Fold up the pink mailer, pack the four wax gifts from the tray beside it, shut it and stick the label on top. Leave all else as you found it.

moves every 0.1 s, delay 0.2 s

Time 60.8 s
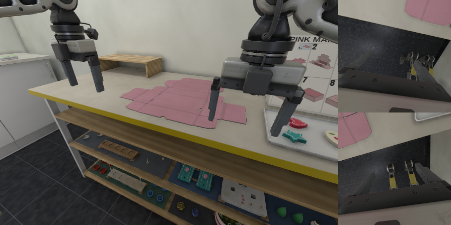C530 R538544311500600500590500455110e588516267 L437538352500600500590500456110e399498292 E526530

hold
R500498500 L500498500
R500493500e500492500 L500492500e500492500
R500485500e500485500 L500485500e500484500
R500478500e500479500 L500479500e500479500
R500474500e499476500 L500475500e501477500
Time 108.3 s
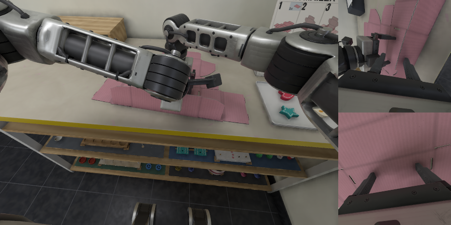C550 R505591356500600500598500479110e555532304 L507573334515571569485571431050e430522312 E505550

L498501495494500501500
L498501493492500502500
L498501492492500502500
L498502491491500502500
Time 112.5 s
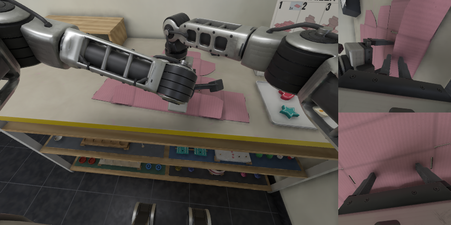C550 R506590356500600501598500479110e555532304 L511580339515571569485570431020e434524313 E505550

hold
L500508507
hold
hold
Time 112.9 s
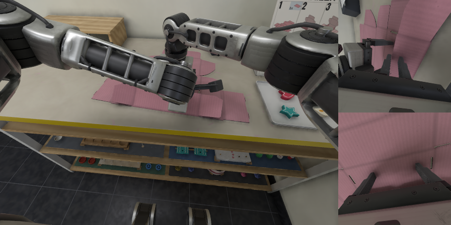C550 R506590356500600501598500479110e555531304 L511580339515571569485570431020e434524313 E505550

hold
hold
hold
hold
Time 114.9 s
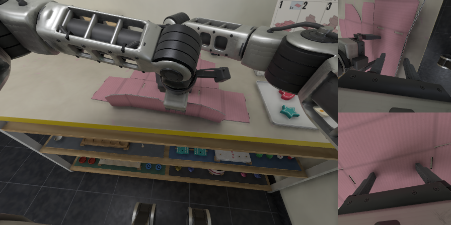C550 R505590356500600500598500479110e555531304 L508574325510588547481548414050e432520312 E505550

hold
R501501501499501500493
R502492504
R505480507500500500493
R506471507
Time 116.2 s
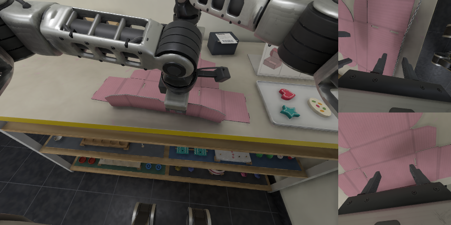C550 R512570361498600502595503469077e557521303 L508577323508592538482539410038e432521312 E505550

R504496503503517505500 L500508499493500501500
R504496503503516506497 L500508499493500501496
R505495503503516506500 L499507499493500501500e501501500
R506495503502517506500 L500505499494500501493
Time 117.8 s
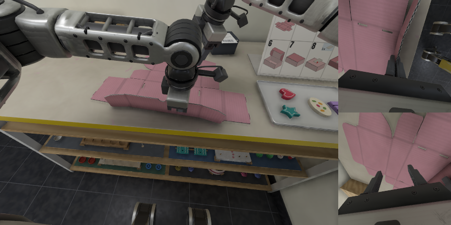C550 R522561367475593527523533409070e581521298 L508581322505597522480523405002e434523312 E505550

R509496504499515509500 L499500500499500499504
R510496504499515510500 L499498499499499498500
R510496503499514510500 L499496498
R510495503499514510497 L499495497500499497500
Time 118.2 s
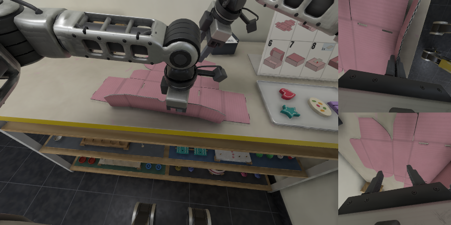C550 R526559368469589533497534406065e587522296 L508581322505597522480522405002e433523312 E505550

R510495504499514510500 L499494497500498497500
R510496505498514510500 L498494496499498497500
R511497504498514510500 L498493496499498496500
R511498504498514511497 L498492496499498496500
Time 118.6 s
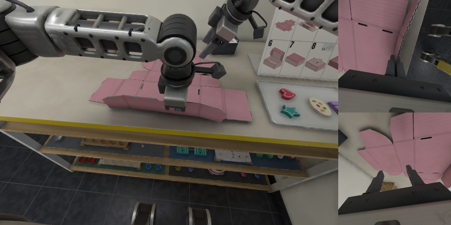C550 R530557370464585539472530409062e593524293 L507579320508597522483523404002e431523312 E505550

R510498504498513511507 L498491495499498496500
R510497504497513511500 L498491495499498495500
R510498503497513512500 L497491495499498495500
R510499504497513512497 L497492495499497496500
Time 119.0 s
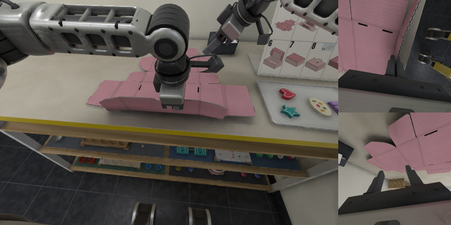C550 R535555372458579545447519417059e598527289 L506575318514597521487522403002e426522311 E505550

R510499504497513512500 L498493495499498496500
R509499504497512512500 L498495495500498497500
R509500503497512512500 L498498494500498498500
R509501503497512512497 L499500495500498499500
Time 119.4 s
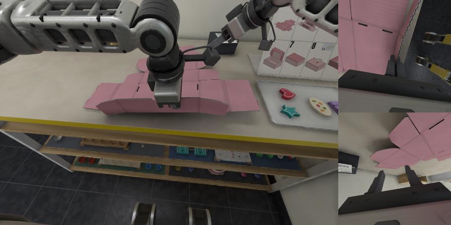C550 R539555373454574549431506427056e601529287 L505572316518596520491522403002e423522310 E505550

R509502503496511513507e508504493 L500500497
R509503504496511513500 L500500497499499500500
R509504504496511513500
R507504503496510513500 L500501498500499500500
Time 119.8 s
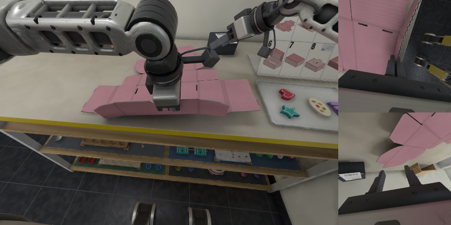C550 R543557375449567555419485443053e606533283 L505572314518596521494522403002e423522310 E505550

R505504503495510513500 L500500499500499499500
R504505503495510513496
R503507503495510514500
R502507502495510514495
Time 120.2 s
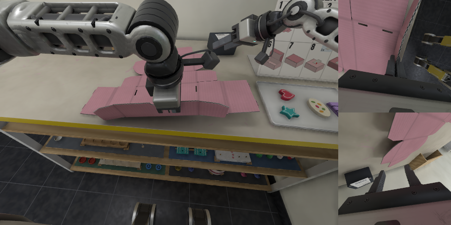C550 R546559376445560558417466457053e608536281 L505573314518596521495522403002e423522310 E505550

R500507501495509514500
R499505501495509514500
R499505501495509514500
R499505501495508514497
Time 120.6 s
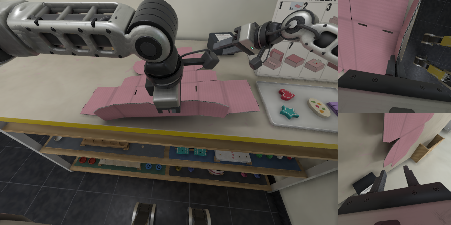C550 R546561377442553562421445472048e610540278 L505573314518596521495522403002e423522310 E505550

R499505501494508515507
R498504500494507514500
R499502500497504508500
hold
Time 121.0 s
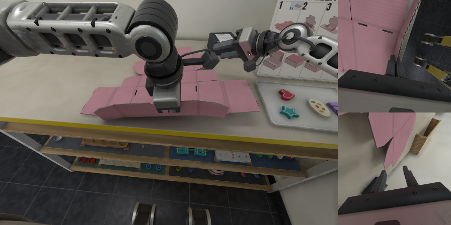C550 R546563377439545565433427487045e610544277 L505573314518596521495522403002e423522310 E505550

hold
R500500500500500500500
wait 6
R501504501
R503509502500500501500
R504514504499500501500
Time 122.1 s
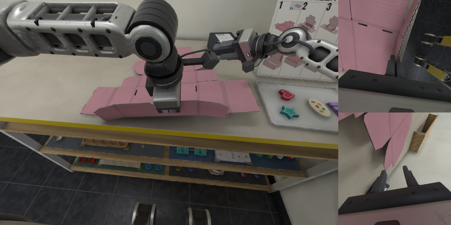C550 R546564377439544566434426488045e610544276 L505573314518596521495522403002e423522310 E505550

R505516506499500501500
R504517508
R502517510499500501500
R499515511
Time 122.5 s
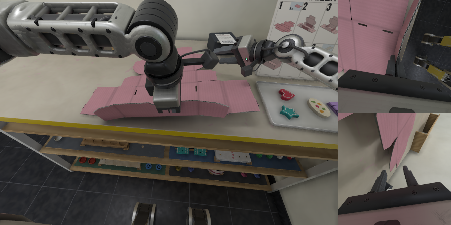C550 R548570379438544565435425489045e609547277 L505573314518596521495522403002e423522310 E505550

R497514510500500501500
R495511509500500501500
R493508507499500501500
R491505505
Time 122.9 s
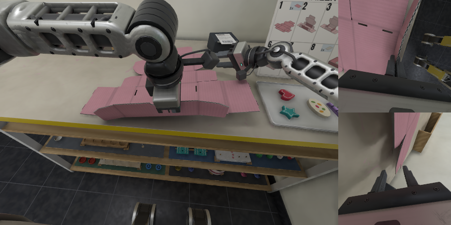C550 R546577384437543565437424489045e604552280 L505573314518596521495522403002e423522310 E505550

R489503504500500500500
R487502505
R486502505
R487501504
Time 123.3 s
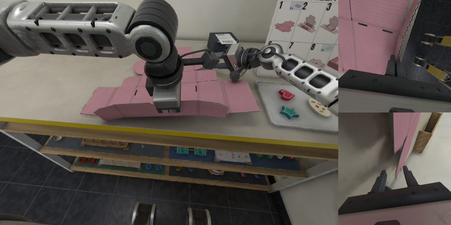C550 R542578386437543564437423489045e600553283 L505573314518596521495522403002e423522310 E505550

R488501504
R488502504
R488502504
R493501503
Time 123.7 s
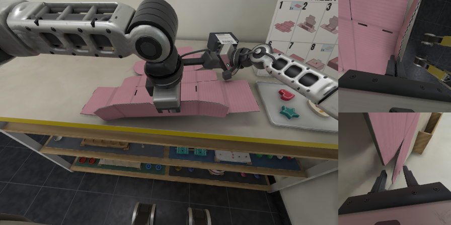C550 R536579388437543564437423489045e597553286 L505573314518596521495522403002e423522310 E505550

hold
hold
L502502499500500501500
L503505499500500503500
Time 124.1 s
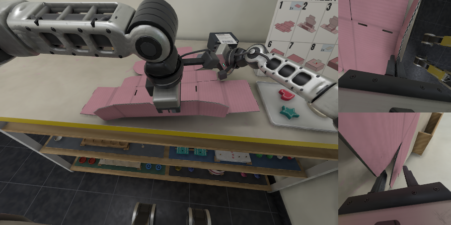C550 R534579389437543564437423489045e595553287 L505573314518596521495522403002e423522310 E505550

R500500500 L503508500501500504500
L503510500501500505500
L503512500500500506500
L503512501500500507500
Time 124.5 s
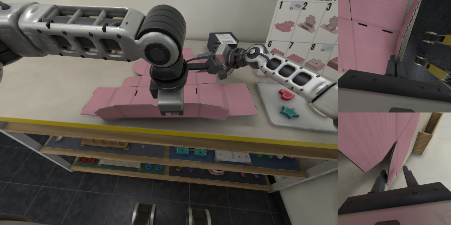C550 R534579389437543564437423489045e596553287 L506576313513597522494523403002e427523311 E505550

L502511500501501506500
L502509499501501505500
L501507499500501504500
L501505500
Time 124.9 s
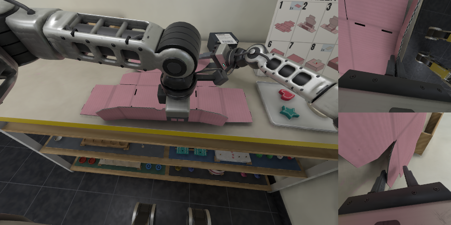C550 R534579389437543564437423489045e595553287 L507580314505597523492523403002e432523312 E505550

L500502500500501501500
L500501500500501501500
hold
hold
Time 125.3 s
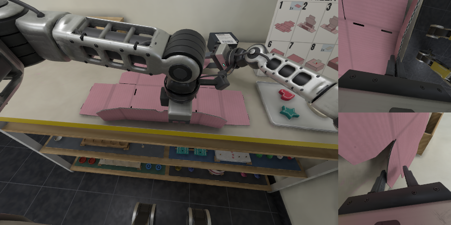C550 R534579389437543564437423489045e596553287 L507582314502597523491523403002e435524312 E505550

R499499500500500500496
hold
R500500500500500500496
hold
R500500500500500500496
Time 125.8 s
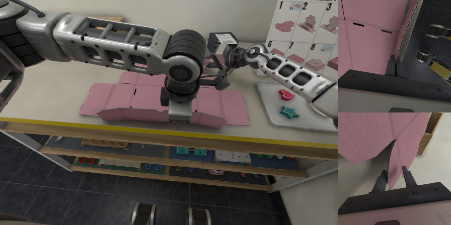C550 R534579389437543564437423489038e596553287 L507582314502597523491523403002e435524312 E505550

hold
R499500500500500500496
hold
R499500500500500500496
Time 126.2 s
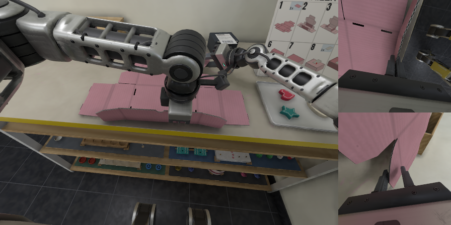C550 R534579389437543564437423490030e596553287 L507582314502597523491523403002e435524313 E505550

hold
R500500500500500500496
hold
R500500500500500500496
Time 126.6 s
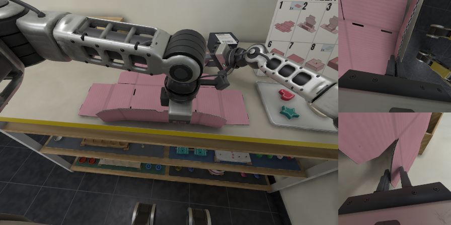C550 R534579389437543564437423490023e595553287 L507582314502597523492523403002e435524313 E505550

hold
R500500500500500500496
hold
R499500500500500500496
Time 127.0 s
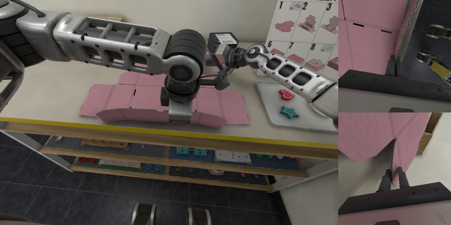C550 R534579389437543564437423490016e595553287 L507582314502597523492523403002e435524313 E505550

hold
R500500500500500500497
hold
R500500500500500500497
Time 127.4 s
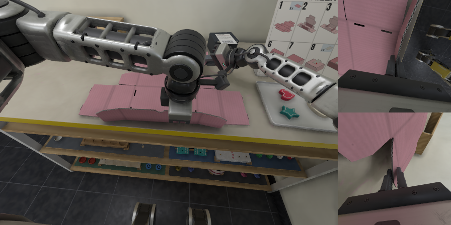C550 R534579389437543564437423490010e595553287 L507582314502597523491523403002e435524313 E505550

hold
R500500500500500499497
hold
hold
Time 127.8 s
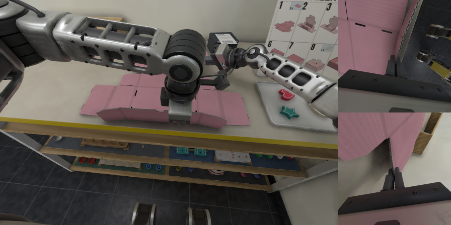C550 R534579389437543564438423490004e595553287 L507582314502597523491523403002e435524313 E505550

hold
L499500499499501501517
R502500500501498499506
L500500500500500500500
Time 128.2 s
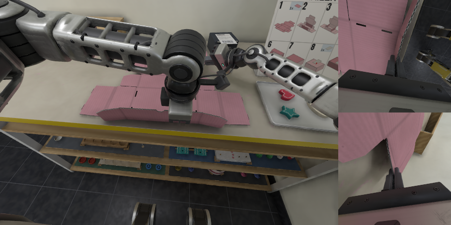C550 R534579389437543565437422491003e596553287 L507582314503597523491523403002e435524313 E505550

hold
L500496499500500500515
L500490498
L500485497499500500500
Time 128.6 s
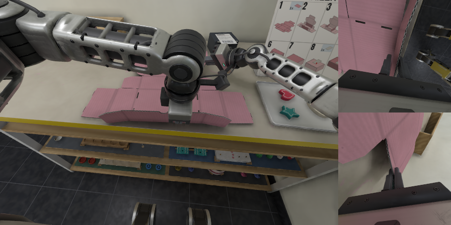C550 R534579389436543564437423490003e595553287 L507582313502597522491523403033e435523312 E505550

L499484496498500500500
L498483497497500500500
L497481500497500501500
L495480504497500501507
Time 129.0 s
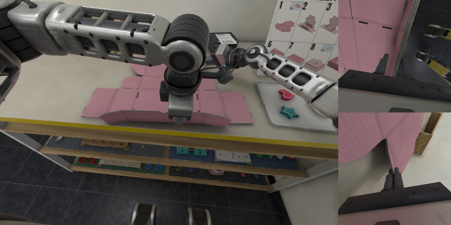C550 R534579389436543564437423490003e595553287 L507575312502598521491521403034e434520312 E505550

L492481509496500500500
L489486515496500500512
L486494521497500501500
L486504523497500501506
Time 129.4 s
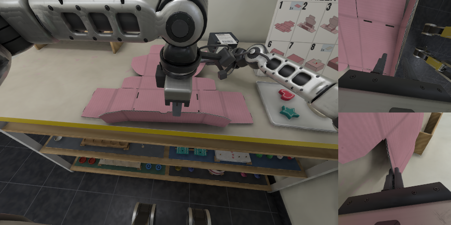C550 R534579389436543564437423490003e595553287 L504567315502599515491515402046e431518311 E505550

L487512521497500500500
L489518518497500500506
L492523514497500500500
L494526511497500500500e497511500
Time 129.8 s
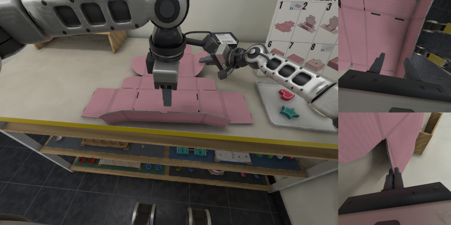C550 R534579389436543564437423490003e595553287 L499569323501599511490511401052e427520311 E505550

L495526508497500501500
L497525505497500501500
L498524503497500500500
L499521502497500500504
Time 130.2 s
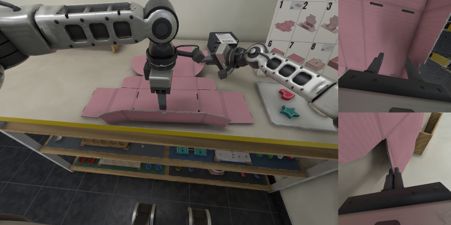C550 R534579389436543564437423490003e595553287 L496580328500600505490505401058e425526311 E505550

L500518501497500500500
L501515500498500500497
L500512501
L499509500
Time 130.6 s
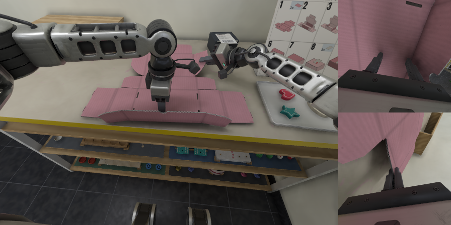C550 R534579389436543564437423490003e595553287 L495589329500600501490501400062e426531311 E505550

L499509500
L499510500
hold
hold
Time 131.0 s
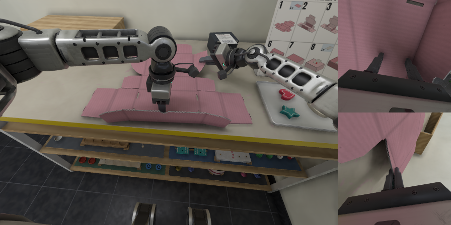C550 R534579389437543565437423489003e595553287 L496591330500600500490501400059e426532311 E505550

R500495498504499500500
R500490495509498500500
R499488493511497499500
R499488493510497499500
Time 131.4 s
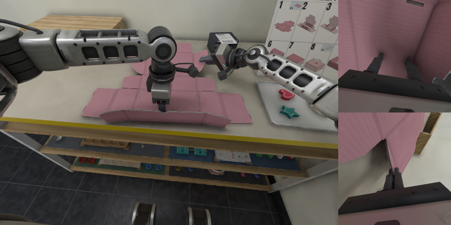C550 R534577388436538567437424484003e597554285 L496591330500600500490500400059e426532311 E505550

R499488492510496499500
R500487491510496499500
R500488490511496499500
R500489490511496498500
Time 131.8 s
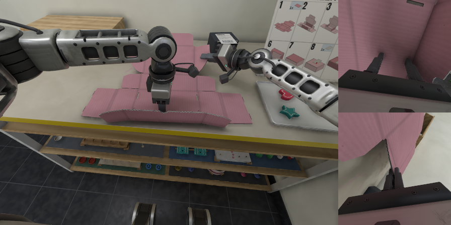C550 R534571385435528570437429469003e600557282 L496591329500600500490500400059e426532311 E505550

R500489489511496498500
R499488488511496498500
R499489488512496498500
R499489488512496498500
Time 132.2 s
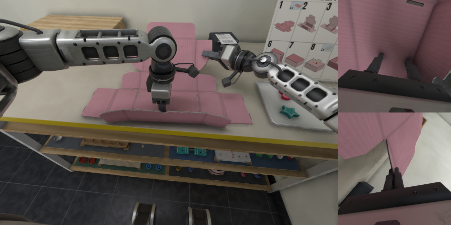C550 R534567382432518572437435457003e602560278 L496591329500600500490500400059e426532311 E505550

R498490487512496497500
R498491486512496497500
R498492486512496497500
R498493486512496496500
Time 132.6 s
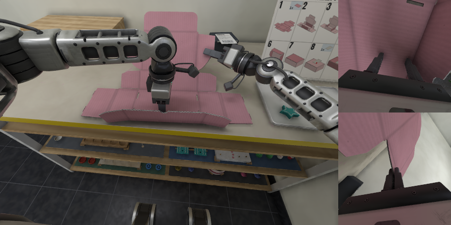C550 R534561375430505571438448442003e603567272 L496591330500600500490500400059e426532311 E505550

R498493485512496496500
R498494484513496496500
R498495484513496496500
R498495484513496495500
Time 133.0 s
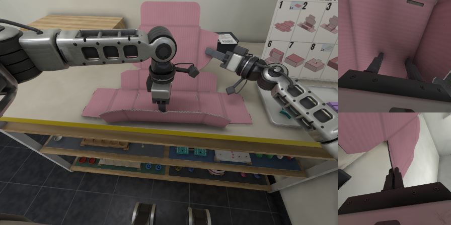C550 R533558369427495568438462431003e601574267 L496591330500600500490500400059e426532311 E505550

R498496484513496495500
R498497484513496495500
R498498486512497495500
R498499487510497496500
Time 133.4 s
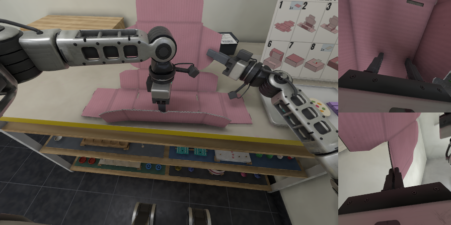C550 R533556363424487564440478423003e599579263 L496591330500600500490500400059e426532311 E505550

R498500488510497496500
R498501488510497495500
R498501488510497495500
R498502488510498495506
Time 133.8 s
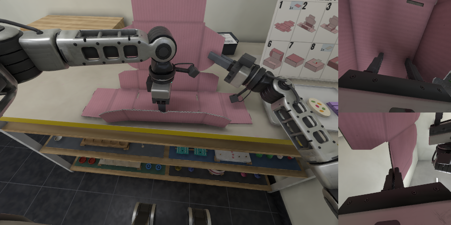C550 R533555356421479558442495419003e595585258 L496591330500600500490500400059e426532311 E505550

R498503488510498495500
R498503488509498495500
R498503493505499496500
hold
